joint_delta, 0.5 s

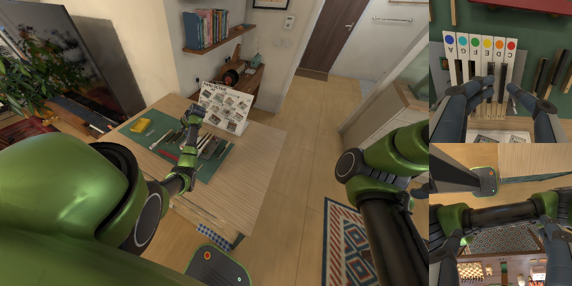R joints -3 76 130 -2 114 2, 270 -206 1447, 0 0 -100, 100 0 0, 126, tips 0 -75 146, 12 74 147, -12 74 147. L joints 22 31 85 -40 -95 -122, 594 513 995, 1 6 -100, -2 100 6, 19, tips 0 19 146, 12 -18 147, -12 -17 146. Torso joints 659. Base. Head 30 48. Camera 103 41 1663, 58 33 -75, 50 -87 0

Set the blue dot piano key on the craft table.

L388492489447449582499t500500500i500501500m500500500 B500500500
